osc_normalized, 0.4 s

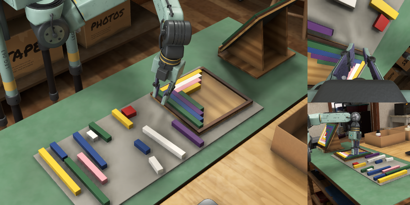R 628 142 870, -18 -6 -98, -91 -36 19, 24. Base. Camera 1419 -580 1769, -57 50 -66, 66 75 0

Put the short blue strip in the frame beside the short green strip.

[-0.073, -0.523, -0.002, 0.044, -0.066, 0.445, 0.60, 0.000, 0.000, 0.000]
